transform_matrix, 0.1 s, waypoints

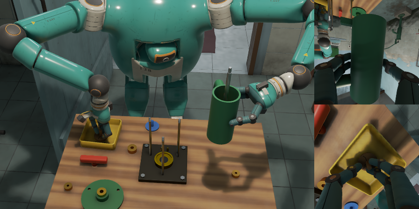R 371 -208 32, -9 -6 -99, -81 -57 11, 12, tips 0 -19 145, 12 13 144, -12 6 146. L 574 180 310, 36 -91 -22, 93 37 0, 67, tips 0 43 145, 12 -41 146, -12 -42 147. Base. Camera 1347 -26 1049, -74 1 -67, 3 100 -1
right matrix: 0.578 -0.812 -0.087 0.371 -0.816 -0.574 -0.063 -0.208 0.001 0.108 -0.994 0.032; gripper: 0.012; thumb: 0.000 -0.019 0.145; index: 0.012 0.013 0.144; middle: -0.012 0.006 0.146
left matrix: -0.083 0.928 0.362 0.574 0.199 0.371 -0.907 0.180 -0.976 -0.004 -0.216 0.310; gripper: 0.067; thumb: 0.000 0.043 0.145; index: 0.012 -0.041 0.146; middle: -0.012 -0.042 0.147
base: 0.000 0.000 0.000

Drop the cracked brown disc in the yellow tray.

right matrix: 0.577 -0.812 -0.086 0.370 -0.816 -0.574 -0.063 -0.208 0.002 0.106 -0.994 0.032; gripper: 0.020; thumb: 0.000 -0.027 0.146; index: 0.012 0.017 0.144
left matrix: -0.086 0.930 0.357 0.573 0.195 0.367 -0.909 0.180 -0.977 -0.009 -0.213 0.314; gripper: 0.052; thumb: 0.000 -0.005 0.127; index: 0.012 -0.001 0.134; middle: -0.012 0.000 0.135
